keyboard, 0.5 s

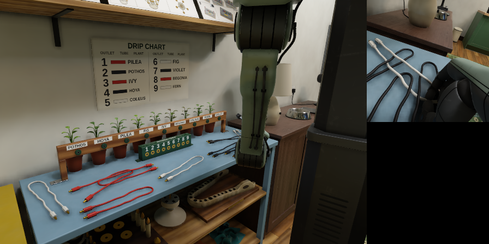R 387 483 1191, -20 94 28, 81 0 59, 0, tips 23 46 129, 25 64 130, 8 52 83, -14 49 74. Base. Camera 1263, 0 28 96, 100 -1 0

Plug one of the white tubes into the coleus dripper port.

> d1 r9 middle 0 1 -5 ring 0 2 -6
